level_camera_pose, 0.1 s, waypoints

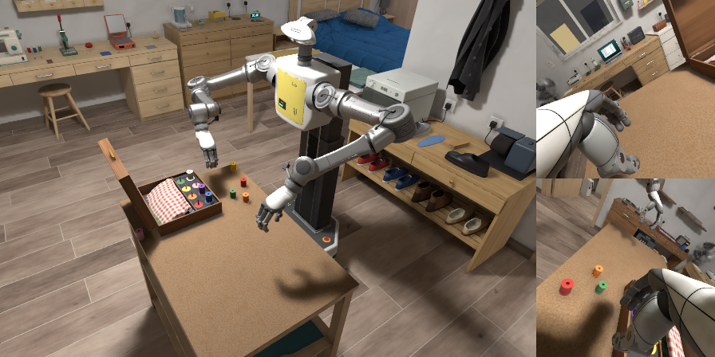R -241 911 1365, 0 100 0, 40 -1 -92, 46, tips 13 20 134, 25 81 135, 7 82 135, -11 82 131. L 25 861 917, -11 99 0, 78 9 62, 50, tips 13 -18 134, 25 -83 136, 7 -83 135, -11 -84 131. Base. Camera 1054, 1 59 81, 100 -2 0
R440728591500600500540499408046t500500500i500500500m500500500r500500500 L506715479489599500578509562050t500500500i500500500m500500500r500500500 B500500500

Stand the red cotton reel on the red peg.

R456730592500600500540500408046 L506715479489599500578509562049i501500500m500499500
